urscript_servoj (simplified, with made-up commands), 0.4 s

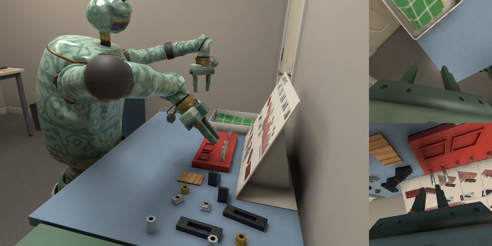R joints 132 56 -119 135 -158 94 -106, 541 -262 107, 66 -17 -73, 27 96 2, 25. L joints 116 50 -86 107 142 -123 37, 514 236 144, 0 -1 -100, -90 -44 0, 55. Torso joints 183. Base. Camera 467 -986 430, -2 93 -36, 100 3 2
right: servoj([2.3019, 0.9839, -2.0844, 2.3580, -2.7502, 1.6321, -1.8571])
right: rq_move(198)
left: servoj([2.0328, 0.8721, -1.5045, 1.8658, 2.4839, -2.1394, 0.6378])
left: rq_move(127)
set_torso([0.183])
set_base([0.000, 0.000, 0.0000])

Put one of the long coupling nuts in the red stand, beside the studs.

right: servoj([2.3620, 1.1329, -2.0198, 2.3490, -2.5138, 1.6611, -1.9128])
right: rq_move(191)
set_base([0.000, 0.000, 0.0001])
